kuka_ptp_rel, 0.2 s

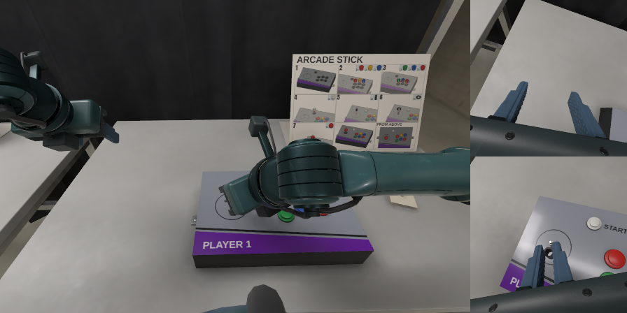R joints 82 25 -83 130 -130 80 66, 389 36 133, 50 41 -76, 62 -78 -1, 13. L joints 70 76 -52 133 -116 92 65, 436 329 200, 59 15 -79, 24 -97 0, 60. Torso joints 370. Base. Camera 113 10 457, 76 9 -65, 11 -99 0

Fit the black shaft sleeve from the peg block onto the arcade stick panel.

R: PTP_REL {A1 -0.08, A2 -0.49, A3 -0.10, A4 -1.03, A5 -0.10, A6 -0.35, A7 -0.43}
R: GRIP(0.0)
L: PTP_REL {A1 -0.04, A2 0.07, A3 0.00, A4 -0.02, A5 0.02, A6 -0.09, A7 -0.04}
